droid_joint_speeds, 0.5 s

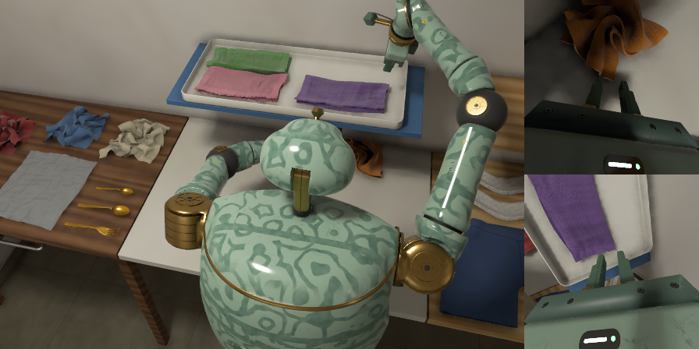R joints 139 17 -117 60 -85 92 -79, 624 -127 463, 37 13 -92, 93 -5 37, 22. L joints 73 11 -84 62 80 -53 12, 626 -22 35, 37 -43 -83, -81 -58 -6, 28. Torso joints 317. Base. Camera -475 -90 1217, 64 19 -74, 24 -97 -4

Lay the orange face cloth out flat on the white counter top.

[0.00, 0.00, 0.00, 0.00, 0.00, 0.00, 0.00, 0.80, -0.03, -0.19, 0.04, -0.35, 0.08, 0.07, -0.25, 0.74, 0.000, 0.000, 0.000, 0.000]
